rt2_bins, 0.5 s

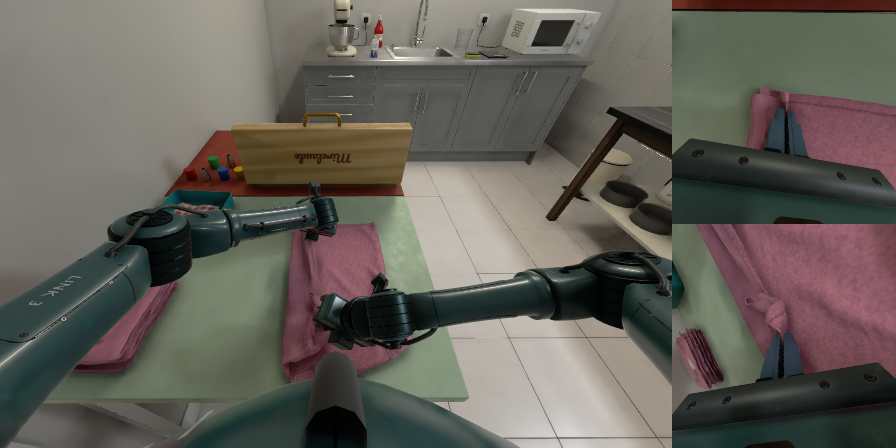R 363 26 832, 33 49 -80, -19 -80 -57, 3. L 651 77 824, 58 23 -78, 1 -96 -28, 2. Base. Head 0 43. Camera 112 0 1347, 73 0 -68, 0 -100 0

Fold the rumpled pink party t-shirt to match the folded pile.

0 128 129 128 128 128 127 219 128 123 128 128 128 128 223 128 128 128 128 128
